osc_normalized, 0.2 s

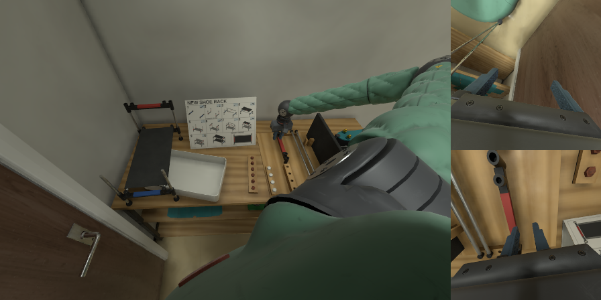R 495 -749 899, 0 1 -100, 50 87 1, 28. L 155 298 697, 49 -6 -87, 21 98 5, 110. Base. Head -38 50. Camera 112 -52 1653, 51 -40 -77, -62 -79 0

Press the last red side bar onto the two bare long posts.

[-0.119, -0.120, -0.076, -0.003, 0.013, -0.103, 0.49, 0.000, 0.000, 0.000, 0.000, 0.000, 0.000, -1.00, 0.000, 0.000, 0.000, 0.000, 0.000]
